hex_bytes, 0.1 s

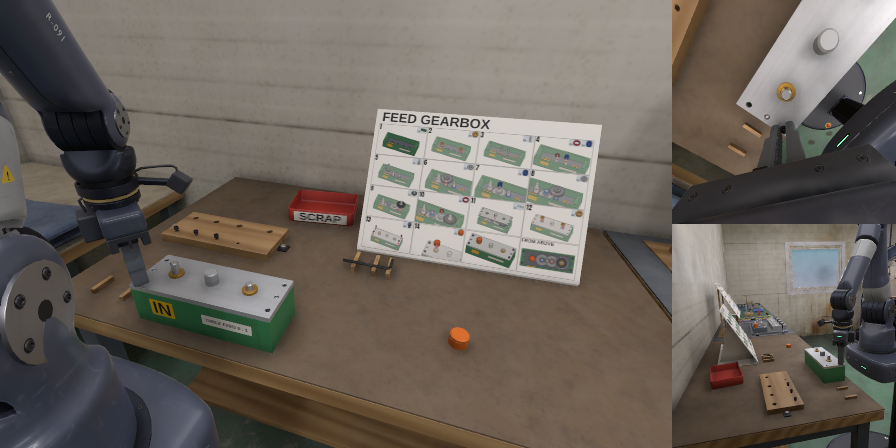R -288 315 408, 0 100 1, 61 0 -79, 9. Base. Camera 394, 1 48 88, 100 -2 0

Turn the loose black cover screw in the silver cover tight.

7FE7FE80D7FC801A9DFFF800800800
